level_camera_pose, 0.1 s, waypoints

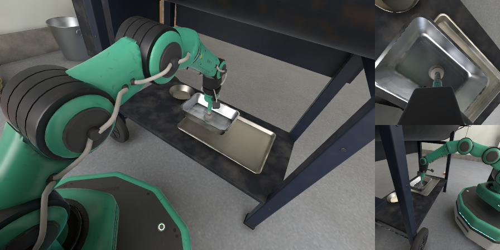R 155 522 579, 15 98 16, 97 -17 17, 0. Camera 770, 8 70 71, 99 -11 0
R539631395515598516597483517000

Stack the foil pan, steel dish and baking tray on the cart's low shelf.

R556635387515598515597483517000
